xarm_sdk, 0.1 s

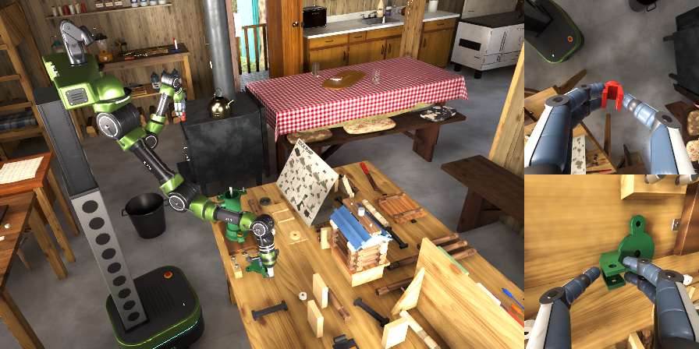R 407 -672 55, 8 32 -95, 21 92 33, 32, tips 0 -25 145, 12 24 147, -12 25 146. L 521 369 371, 0 1 -100, 67 74 1, 18, tips 0 18 144, 12 -17 145, -12 -18 145. Base. Camera -116 -1600 1190, 42 73 -54, 84 -54 -7
right.set_servo_cartesian([406.6, -672.4, 55.3, 161.0, 0.1, 166.9])
right.set_gripper_position(219)
right.move_thumb(0.0, -24.9, 145.4)
right.move_index(11.5, 24.2, 146.6)
right.move_middle(-11.5, 25.0, 146.2)
left.set_servo_cartesian([521.0, 369.4, 371.2, 179.4, -0.6, 137.7])
left.set_gripper_position(124)
left.move_thumb(0.0, 18.1, 143.9)
left.move_index(11.5, -17.1, 145.4)
left.move_middle(-11.5, -17.6, 144.9)
base.move(0.0, 0.0, 0.0)

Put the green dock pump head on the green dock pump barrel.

right.set_servo_cartesian([406.6, -672.4, 55.4, 161.0, 0.1, 166.9])
right.set_gripper_position(86)
right.move_thumb(0.0, -12.9, 145.4)
right.move_index(11.5, 12.2, 146.6)
right.move_middle(-11.5, 14.0, 146.2)
left.set_servo_cartesian([521.0, 369.4, 371.6, 179.4, -0.5, 137.7])
left.set_gripper_position(25)
left.move_thumb(0.0, -6.6, 132.1)
left.move_index(11.5, 2.9, 136.7)
left.move_middle(-11.5, 2.7, 135.9)
base.move(0.0, 0.2, 0.0)
